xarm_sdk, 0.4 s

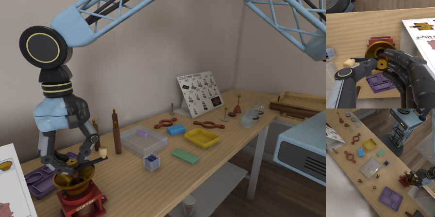R 459 677 189, 0 0 -100, -7 100 0, 22, tips 0 -21 175, 30 16 176, 0 25 179, -30 16 176. Camera 0 687 467, 79 -51 -34, -54 -84 -1
arm.set_servo_cartesian([458.6, 676.7, 188.7, 179.7, 0.0, -175.9])
arm.set_gripper_position(125)
arm.move_thumb(0.0, -20.6, 174.5)
arm.move_index(30.3, 15.8, 176.0)
arm.move_middle(0.0, 25.2, 178.5)
arm.move_ring(-30.3, 16.0, 176.0)

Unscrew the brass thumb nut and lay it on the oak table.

arm.set_servo_cartesian([460.6, 677.7, 189.2, 179.7, 0.0, -131.6])
arm.set_gripper_position(41)
arm.move_thumb(0.0, -10.1, 171.2)
arm.move_index(30.3, 14.5, 176.0)
arm.move_middle(0.0, 13.6, 175.4)
arm.move_ring(-30.3, 14.3, 176.0)
